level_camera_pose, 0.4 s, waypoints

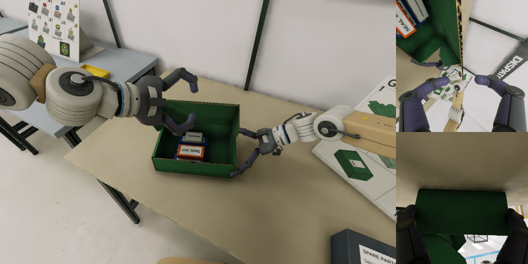R 112 506 370, -81 59 9, -11 0 -99, 126, tips 0 -91 135, 0 90 136. L -3 272 333, 75 44 49, 7 -79 61, 44, tips 0 30 130, 0 -30 131. Base. Head 7 48. Camera 1343, 0 74 67, 100 0 0
R528626342419559509489500401126t500500500i500500500 L499568333575544549507421561044t500500500i500500500 B500500500 E500500

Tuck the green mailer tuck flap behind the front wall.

R528627343420559509489500401126t500511506i500481509 L505572338576544548507421561024t500491500i500511499
